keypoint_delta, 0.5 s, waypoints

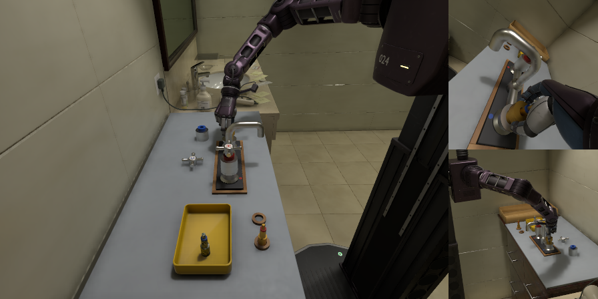R 6 407 752, 0 100 0, -34 0 -94, 32, tips 11 16 104, 20 60 105, 5 62 105, -8 36 47, -18 35 43. Base. Camera 1321, -2 54 84, 100 3 0

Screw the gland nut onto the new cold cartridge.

R500500500488500513511500488t500494500i500506500m500506500r500499501l500500500 B500500500
